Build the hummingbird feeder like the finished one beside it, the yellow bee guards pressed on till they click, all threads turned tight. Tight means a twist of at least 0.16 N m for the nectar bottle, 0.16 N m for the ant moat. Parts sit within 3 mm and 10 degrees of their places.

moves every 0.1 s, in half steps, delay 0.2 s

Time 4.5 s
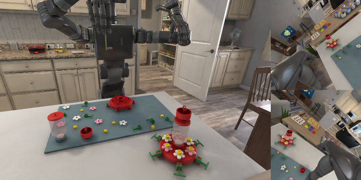C524 R469504392500600500531500405096t515488623i521606624m504606625r487607622l472604602e395489442 L554518462500600500469500595096t515512623i521394624m504394625r487393622l472396602e588516533

Li496500500m501553477r500547490l503533506
R498498502 Li495500500m502552460r502562461l507560489
Lm502530456r503543450l507556460
Lm501510472r502517459l502528455
Lm500501489l501504471
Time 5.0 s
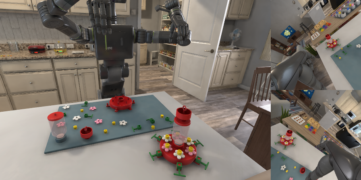C524 R470504392500600500531500405096t515488623i521606624m504606625r487607622l472604602e395489442 L554518462500600500469500595072t515512623i515395624m506455586r489458586l478457590e588516533

Lm500500497r500500494l500499492
Lr500500497l501500496
Ll501500498
hold
Ll500500499
L496500498t500496501i500509502
L494512487500504500500t500491502i500515502
L491528475500510500500t500489501i500516501
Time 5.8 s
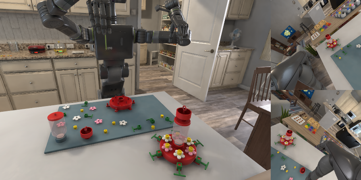C524 R470504392500600500531500405096t515488623i521606624m504606625r487607622l472604602e395489442 L554518462500600500469500595072t515512623i515395624m506456574r490460566l479461560e588516533

L487546458500518500500t500487500i500511500
L485562444500524500500t500490500i500511500
L484574434500530500500t500489500i500512500
L483580427498534500500t500488500i500511500
L481582425498534500500t500490500i500512500
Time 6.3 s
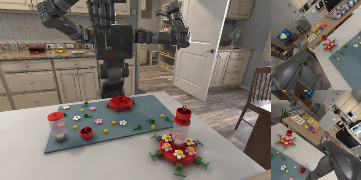C524 R470504392500600500531500405096t515488623i521606624m504606625r487607622l472604602e395489442 L552528453500600501482499598043t515495625i515417626m506456574r490460566l479461560e587522530

L481582423498534500500t500490500i500506500
L481582425500534500500t500491500i500505500
L481582423498534500500
L481584423498534500500t501486497i502519495m500500498r500499499l500500499
L483584425498534500500t500498500i500501500m500501500r500499500l501500500
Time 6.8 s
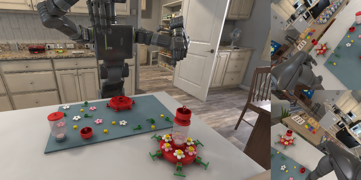C524 R470504392500600500531500405096t515488623i521606624m504606625r487607622l472604602e395489442 L548548434500600501510499599021t515479625i515430626m506456574r490460566l479461560e582532521

L483586429498534500500t499500500m500500501
L484590436498534500500t499503501m500500501r500500501
L487596444498534500500e463530459
L490602454498534500500
L492606467498534500500
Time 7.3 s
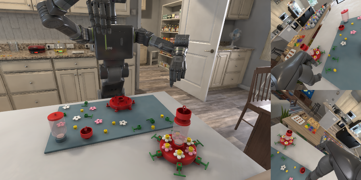C524 R470504392500600500531500405096t515488623i521606624m504606625r487607622l472604602e395489442 L544570417500600501538499592016t515475624i515432626m506456575r490460566l479461560e573541510

L493606477498532500500
L496598487498530500500
L497582496500524500500
L498562500500514500500
L498542502
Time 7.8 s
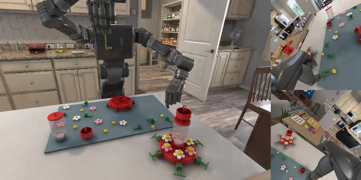C524 R470504392500600500531500405096t515488623i521606624m504606625r487607622l472604602e395489442 L543595410500600500561500579016t515475624i515432626m506456574r490460566l479461560e564549504

L500520502498502498500
L498508502
hold
hold
hold
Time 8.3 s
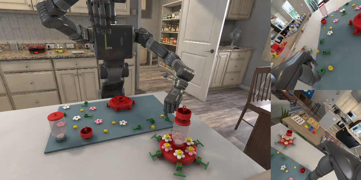C524 R469504392500600500531500405096t515488623i521606624m504606625r487607622l472604602e395489442 L543604410500600500565500576016t515475624i515432626m506456574r490460566l479461560e562551503

hold
hold
L500494502
L500494504
hold
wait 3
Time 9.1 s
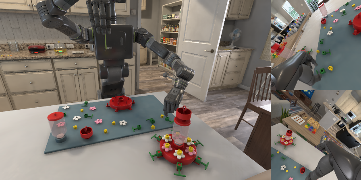C524 R469504392500600500531500405096t515488623i521606624m504606625r487607622l472604602e395489442 L543603410500600500565500576016t515475624i515432626m506456574r490460566l479461560e563551503

L498502504
L497506506
L497510506
L498510502
L498510502
L498510502
L500510502
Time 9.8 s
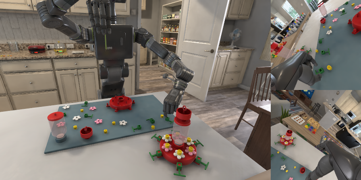C524 R470504392500600500531500405096t515488623i521606624m504606625r487607622l472604602e395489442 L543605410500600500565500576016t515475624i515432626m506456574r490460566l479461560e562553504

L500510502
L500510502
L498512502
L498512502500498500500
L498510502
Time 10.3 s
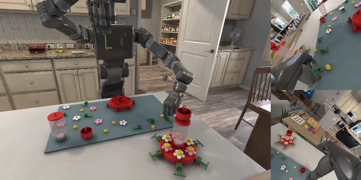C524 R469504392500600500531500405096t515488623i521606624m504606625r487607622l472604602e395489442 L543609410500600500565500576016t515475624i515432626m506456574r490460566l479461560e561554504

L500508502
L500510502
L500510502
L498510502
L500498502
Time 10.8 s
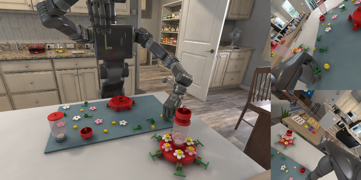C524 R469504392500600500531500405096t515488623i521606624m504606625r487607622l472604602e395489442 L543612410500600500564500577016t515475624i515432626m506456574r490460566l479461560e560555504

hold
hold
hold
Li499499500
hold
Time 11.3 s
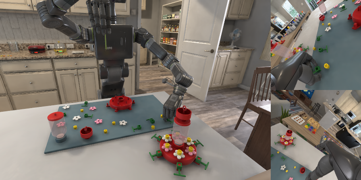C524 R469504392500600500531500405096t515488623i521606624m504606625r487607622l472604602e395489442 L543612410500600500564500577016t515475624i515432626m506456574r490460566l479461560e560555504

Lt500497500i499502500
L498496500t500495500i500505500
L496494500t500495500i500506500
L496494500t500495500i501507500
Lt500496500i501506500
Lt500496500i501506500
Lt500499499i500503499
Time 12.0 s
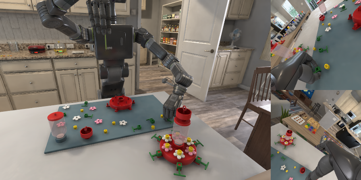C524 R470504392500600500531500405096t515488623i521606624m504606625r487607622l472604602e395489442 L542612410500600500564500577006t515469624i515439626m506457574r490460566l479461560e560555503

Lt501495498i501506497m500500499r500500499l500500499
L500496502t501492498i501508497m500500497r500500497l500500497
L498486504i501506498
L491472505m500500497r500500497l501500497
L470462514m500500497r500500497l501500497
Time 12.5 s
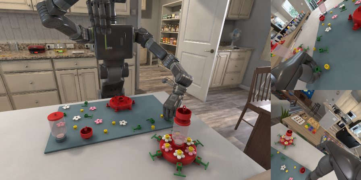C524 R469504392500600500531500405096t515488623i521606624m504606625r487607622l472604602e395489442 L542611410500600500564500577004t515468624i516441625m506456572r490460564l479461558e560555503

L444462527500502500500m500500497r500500497
L420470541
L408476547500504500500i501507498m500500497r500499498l500499498
L399480552
L397482550500504500500
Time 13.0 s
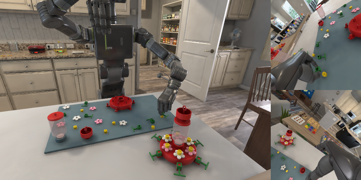C524 R469504392500600500531500405096t515488623i521606624m504606625r487607622l472604602e395489442 L531604415500600500565500576004t515468624i516441625m506456569r490460560l479461554e564555508

L395486552m500499497r499499498l500499499
L397486550500504502500
L399488548
L406494547
L420502541502502500500e483512492
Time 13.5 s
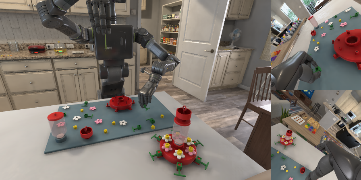C524 R469504392500600500531500405096t515488623i521606624m504606625r487607622l472604602e395489442 L506600427500600500567500574005t515468624i516441625m507455564r490459558l479459552e563559510

L440508531
L466512518500502500500
L485512508
L498508502
hold
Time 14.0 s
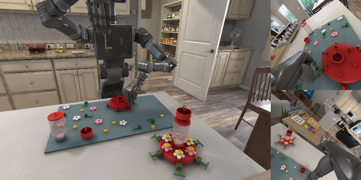C524 R469504392500600500531500405096t515488623i521606624m504606625r487607622l472604602e395489442 L491602435500600500568500573005t515468624i516441625m507455564r490459558l479459552e560562510

L500500502
hold
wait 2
L502500500
L504502500
L504504500500498500500
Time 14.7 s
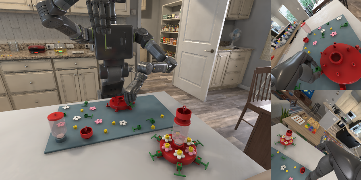C524 R469504392500600500531500405096t515488623i521606624m504606625r487607622l472604602e395489442 L491603435500600500568500573005t515468624i516441625m507455564r490459558l479459552e560563510

L502504500
L500504500
L500506502
L500506502
L500506502
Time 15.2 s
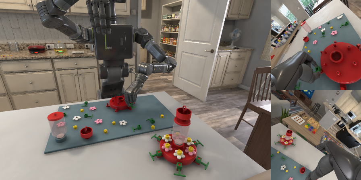C524 R469504392500600500531500405096t515488623i521606624m504606625r487607622l472604602e395489442 L492605434500600500568500574005t515468624i516441625m507455564r490459558l479459552e559563510

L500506502
L500510502
L500510502
L500510502
L500510502
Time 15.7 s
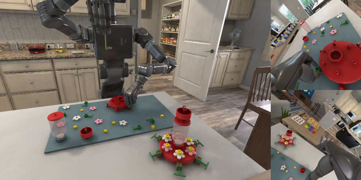C524 R469504392500600500531500405096t515488623i521606624m504606625r487607622l472604602e395489442 L492607434500600500568500574005t515468624i516441625m507455564r490459558l479459552e559564511

L500512502
L500510502
L500498502
hold
hold
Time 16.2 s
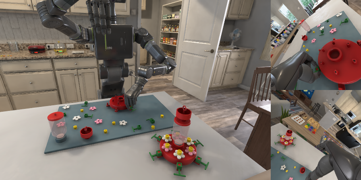C524 R469504392500600500531500405096t515488623i521606624m504606625r487607622l472604602e395489442 L492609434500600500568500574005t515467624i516441625m507455564r490459558l479459552e559565511

L500498502
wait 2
Lt501494498i501505498r500499500
Lt500498499i500502499
Lt500501500i500499500r500501500
Lt500501500r500501500
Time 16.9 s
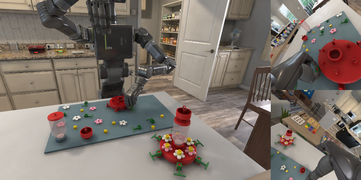C524 R469504392500600500531500405096t515488623i521606624m504606625r487607622l472604602e395489442 L492609434500600500568500574005t515468624i516440625m507455564r490458558l479459552e559565511

Lt500502500i500498500
Lt500502500
Lt500504500i499495500m500500501
Lt500505500i499493500m500502504r500500502l500502502
Lm500501503l501503503
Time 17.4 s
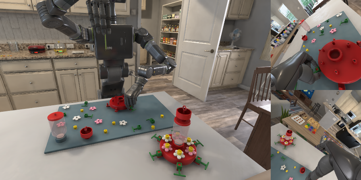C524 R469504392500600500531500405096t515488623i521606624m504606625r487607622l472604602e395489442 L492609434500600500568500574010t515471624i516437625m507455564r490459558l479459552e559565511

Lm500502505r500501506l500501505
L500496502m500502504
L500480502m500501504r500500504l500500503
L502460500r500500502
L518450482497508496500m500499502r500500502l501500502
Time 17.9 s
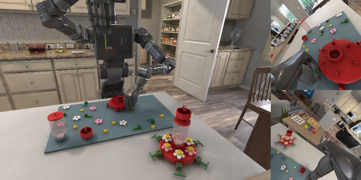C524 R469504392500600500531500405096t515488623i521606624m504606625r487607622l472604602e395489442 L492608435500600500568500574015t515475624i515431625m507458571r490460564l478461558e559564511

L543454459491516491500
L564466437487524488500m500499502
L576480425485528488500
L580492421484530486500
L582498421481530488500
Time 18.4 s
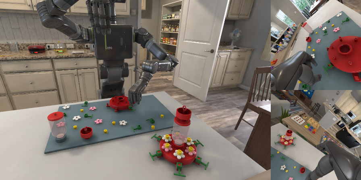C524 R469504392500600500531500405096t515488623i521606624m504606625r487607622l472604602e395489442 L503599423506600493577500564016t515475624i515431625m507457573r490460566l479461560e561557506

L578502427481528488500
L568508436483524490500
L548518456489516493500
L527526475492508497500
L511522489
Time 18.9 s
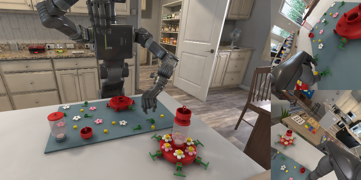C524 R469504392500600500531500405096t515488623i521606624m504606625r487607622l472604602e395489442 L520601406512597478589500546016t515475624i515431625m507457574r490460566l479461560e558553499

hold
L500500502
hold
hold
hold
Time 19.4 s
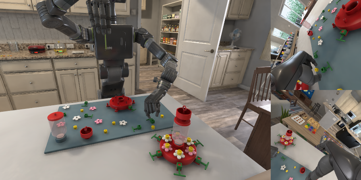C524 R469504392500600500531500405096t515488623i521606624m504606625r487607622l472604602e395489442 L522604404512596476589500545016t515475624i515431625m507457574r490460566l479461560e556554499

L498510502
L498522504
L498530504
L498530502
L498524502
L500516502
